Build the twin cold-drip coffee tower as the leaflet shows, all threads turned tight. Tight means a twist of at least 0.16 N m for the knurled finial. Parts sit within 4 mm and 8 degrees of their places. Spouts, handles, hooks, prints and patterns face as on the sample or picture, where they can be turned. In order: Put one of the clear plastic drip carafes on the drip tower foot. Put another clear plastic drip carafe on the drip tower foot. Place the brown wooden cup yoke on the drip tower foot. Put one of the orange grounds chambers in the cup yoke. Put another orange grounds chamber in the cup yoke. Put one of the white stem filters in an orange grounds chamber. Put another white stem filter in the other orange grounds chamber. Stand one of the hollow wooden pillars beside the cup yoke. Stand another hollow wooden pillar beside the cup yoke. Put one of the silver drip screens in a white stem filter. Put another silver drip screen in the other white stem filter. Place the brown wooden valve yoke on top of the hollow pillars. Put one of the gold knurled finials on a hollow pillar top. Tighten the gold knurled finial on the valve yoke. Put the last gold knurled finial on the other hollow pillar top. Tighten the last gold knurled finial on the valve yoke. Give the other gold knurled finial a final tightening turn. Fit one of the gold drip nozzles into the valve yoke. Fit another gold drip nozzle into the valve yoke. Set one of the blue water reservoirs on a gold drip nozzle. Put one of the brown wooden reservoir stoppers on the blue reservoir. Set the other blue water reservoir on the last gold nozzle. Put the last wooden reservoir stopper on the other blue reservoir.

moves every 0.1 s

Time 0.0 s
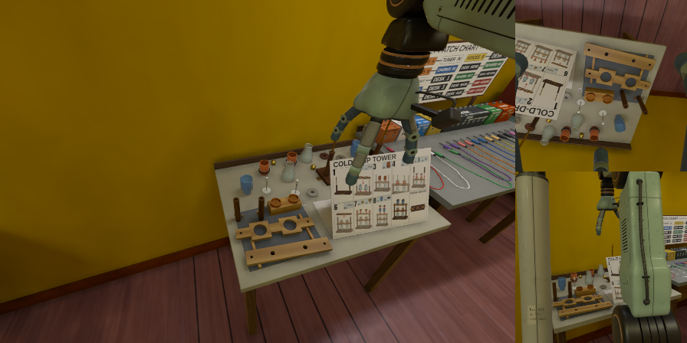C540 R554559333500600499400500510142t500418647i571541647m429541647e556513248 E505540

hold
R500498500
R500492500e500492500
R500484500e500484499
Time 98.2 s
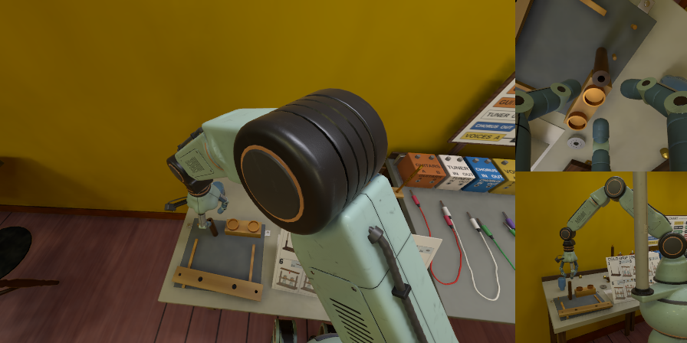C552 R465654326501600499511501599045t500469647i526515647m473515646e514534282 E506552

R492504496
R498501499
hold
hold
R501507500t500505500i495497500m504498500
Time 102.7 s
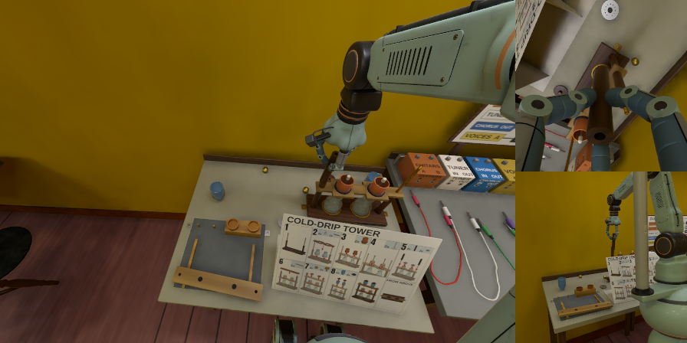C552 R551604339500600500510500599014t500486646i511507645m484509646e556510258 E506552

R549482506499500499500
R550483506
R551485507
R550486506
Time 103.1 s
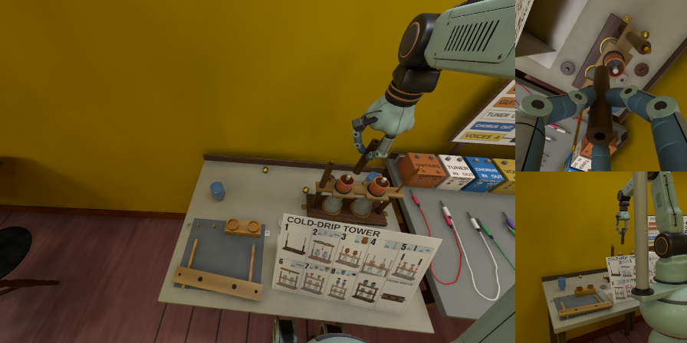C552 R576596342500600499510501599014t500486646i511507645m484509646e560511260 E506552

R552488506
R552491506500500498500i480493488m521488487
R552494507
R552496506
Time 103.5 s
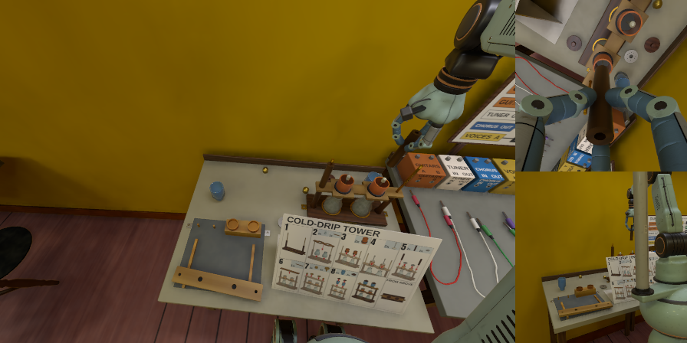C552 R599591345501600499510501599014t500486646i511507645m484509646e567514266 E506552

R551497506
R547498505
R536499504
R524500503
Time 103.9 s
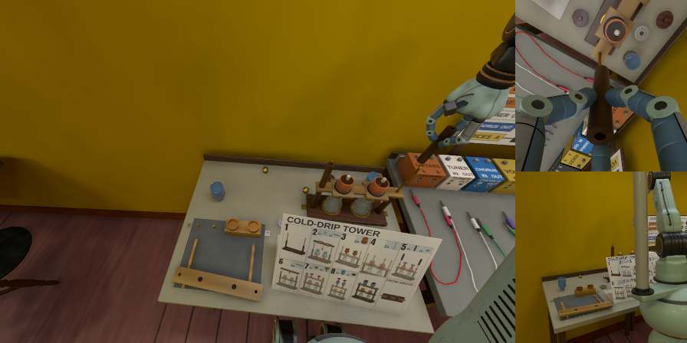C552 R618590347501600499510501600014t500486646i511507645m484509646e575519272 E506552

R511500501
R503500500
hold
hold
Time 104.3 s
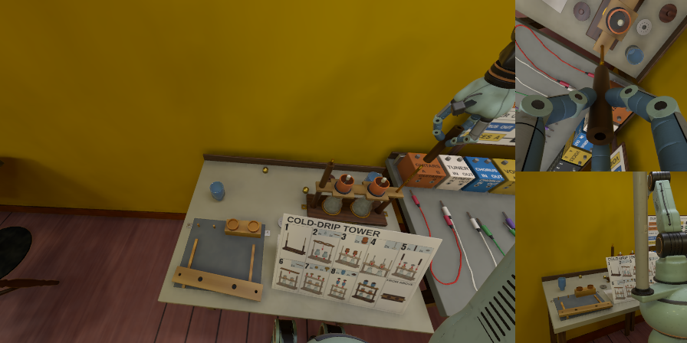C552 R622590347501600499510501599014t500486646i511507645m484509646e577520273 E506552

R499506500501500499500
R499511499501500498500
R499511499
R499509500
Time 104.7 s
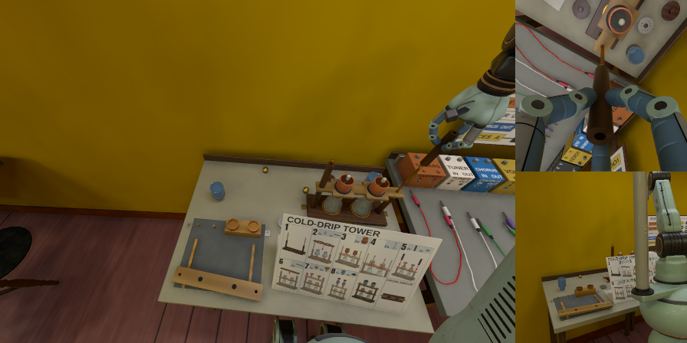C552 R622594347503600500510500599014t500486646i511507645m484509646e576519273 E506552

R500508501
R500507500
R500506500m522489487
R500506500
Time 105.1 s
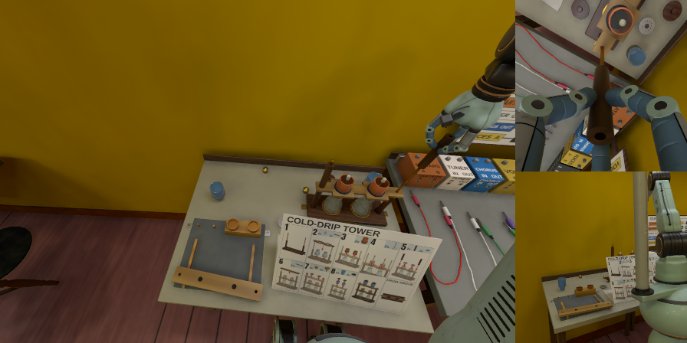C552 R622597347503600500510500599014t500487646i511507645m484510646e576520273 E506552

hold
hold
hold
R500509500
